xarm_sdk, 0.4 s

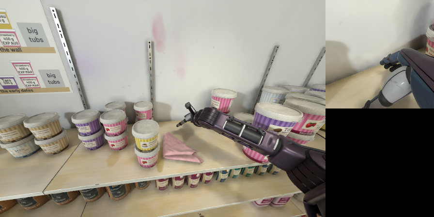R 645 -31 1389, 34 66 -67, 89 -45 1, 81, tips 12 -11 103, 17 89 104, 3 90 105, -11 90 102, -23 85 87. Base. Head 7 25. Camera 143 9 1690, 90 12 -42, 13 -99 0
arm.set_servo_cartesian([644.9, -31.2, 1388.6, 179.2, -47.9, 63.6])
arm.set_gripper_position(850)
arm.move_thumb(12.5, -10.6, 103.2)
arm.move_index(17.4, 88.6, 104.2)
arm.move_middle(3.2, 89.5, 105.4)
arm.move_ring(-10.9, 90.4, 102.5)
arm.move_little(-22.8, 85.0, 87.3)
base.move(0.0, 0.0, 0.0)
head.move(7.3, 25.0)

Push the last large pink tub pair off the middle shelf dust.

arm.set_servo_cartesian([647.5, -80.3, 1383.2, 179.0, -57.6, 48.2])
arm.move_thumb(12.5, -11.0, 103.7)
arm.move_index(17.4, 88.7, 104.2)
arm.move_middle(3.2, 89.7, 105.4)
arm.move_little(-23.3, 87.4, 85.7)
base.move(-0.2, 0.2, 0.0)
